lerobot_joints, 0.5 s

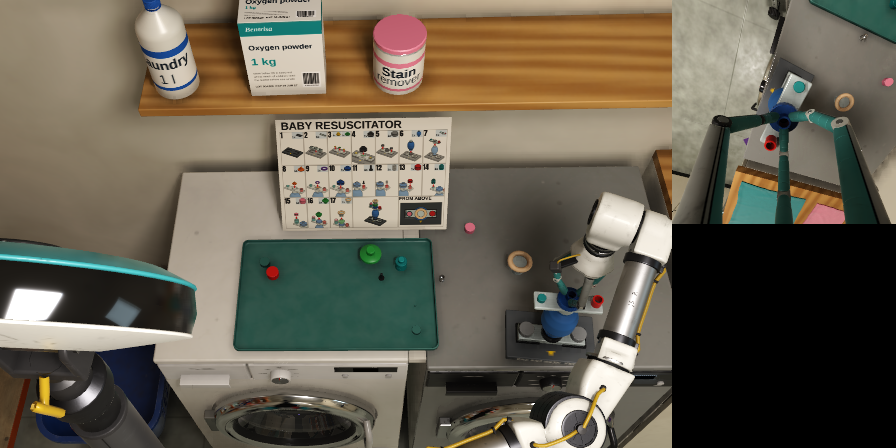R joints 90 75 -63 55 -105 109 166, 489 -668 226, 0 1 -100, 99 -15 0, 16, tips 0 -14 199, 12 7 199, -12 7 200. Torso joints 363. Base. Camera -194 -260 1564, 54 5 -84, 4 -100 -4
{"j1.pos": 89.8, "j2.pos": 74.6, "j3.pos": -63.4, "j4.pos": 55.0, "j5.pos": -105.2, "j6.pos": 109.4, "j7.pos": 166.0, "grip.pos": 9, "thumb_x.pos": 0.0, "thumb_y.pos": -14.4, "thumb_z.pos": 198.5, "index_x.pos": 12.2, "index_y.pos": 7.3, "index_z.pos": 199.5, "middle_x.pos": -12.5, "middle_y.pos": 7.0, "middle_z.pos": 199.5, "t1.pos": 362.9, "forward.pos": 0.0, "left.pos": 0.0, "turn_left.pos": 0.0}

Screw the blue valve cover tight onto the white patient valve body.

{"j1.pos": 89.9, "j2.pos": 74.6, "j3.pos": -63.4, "j4.pos": 54.9, "j5.pos": -105.2, "j6.pos": 109.6, "j7.pos": 165.9, "grip.pos": 19, "thumb_x.pos": 0.0, "thumb_y.pos": -22.6, "thumb_z.pos": 198.7, "index_x.pos": 20.3, "index_y.pos": 11.4, "index_z.pos": 199.8, "middle_x.pos": -20.5, "middle_y.pos": 11.5, "middle_z.pos": 199.9, "t1.pos": 362.9, "forward.pos": 0.0, "left.pos": 0.0, "turn_left.pos": 0.0}
